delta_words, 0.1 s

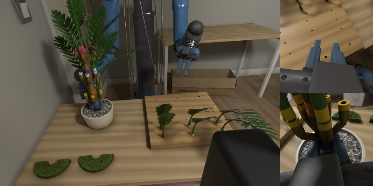R -228 458 624, 49 28 -83, -86 0 -51, 29. L 180 370 729, -35 77 -53, -83 0 55, 26. Base. Camera 1264, -3 55 84, 100 6 0

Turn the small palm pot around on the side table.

R right 1 up 8 away 2 tipnear 1 cw 10 close 29 L right 1 up 1 away 2 tipaway 0 B500500500
